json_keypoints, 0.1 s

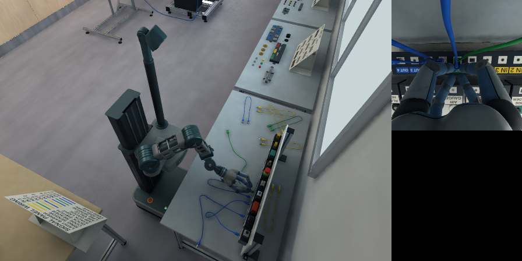R 621 1 89, 97 -3 -25, 20 69 69, 17, tips 0 -20 158, 21 0 158, 0 16 155, -17 0 155. Base. Camera 589 -611 1385, -27 53 -81, 90 44 -1
{"arm": {"points": [505.4, 4.5, 119.8, 617.7, -11.7, 76.6, 625.1, 13.7, 101.9], "thumb": [0.0, -19.9, 158.1], "index": [20.7, 0.0, 157.6], "middle": [0.0, 15.8, 155.2], "ring": [-16.9, 0.0, 155.2]}, "base": [0.0, 0.0, 0.000]}

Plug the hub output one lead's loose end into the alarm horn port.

{"arm": {"points": [506.4, 4.3, 118.5, 618.4, -12.9, 74.3, 626.4, 14.3, 101.5], "thumb": [0.0, -21.5, 158.1], "index": [22.4, 0.0, 157.4], "middle": [0.0, 16.9, 155.2], "ring": [-17.1, 0.0, 155.2]}}
